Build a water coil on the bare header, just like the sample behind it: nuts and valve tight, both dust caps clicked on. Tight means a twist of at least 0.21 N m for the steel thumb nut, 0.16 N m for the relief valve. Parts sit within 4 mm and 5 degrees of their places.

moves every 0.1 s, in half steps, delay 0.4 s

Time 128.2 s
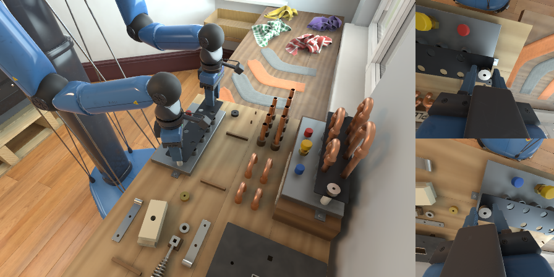C549 R472638358500600500498500600036e395591374 L499638417500600500541500591036e436591465

R500500500500398500500 L500500500500398500500
R500498502500398500500 L500500500500396500500
R500498500500398500500 L500498500500396500500
R498500500500398500500 L500498502500398500500
R498500500500398500500 L500500500500398500500
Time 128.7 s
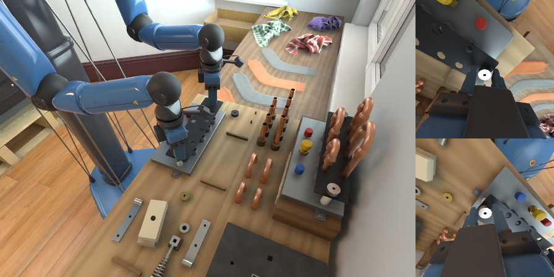C549 R472638358500600499448500586036e395591374 L499638417500600500491500600036e436591465

R500500500500396500500 L500500500500398500500
R500500500500396502500 L500500500500398500500
R500500500500398502500 L500500500500396500500
R500498500500398500500 L498500500500396500500
R500498500500398500500 L498498500500398500500
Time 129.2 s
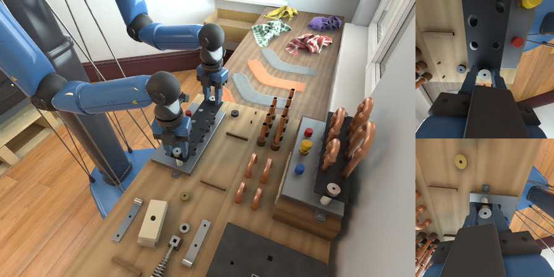C549 R472638358501600500400501505036e394591374 L499638417500600500412500548036e436591465

R500500500500398500500 L500498500500398500500
R500500500500396502500 L500500500500398500500
R500500500500396502500 L500500502498396500500
R500498500500398500500 L500500502498396500500
R500498500500398500500 L500500500500398502500
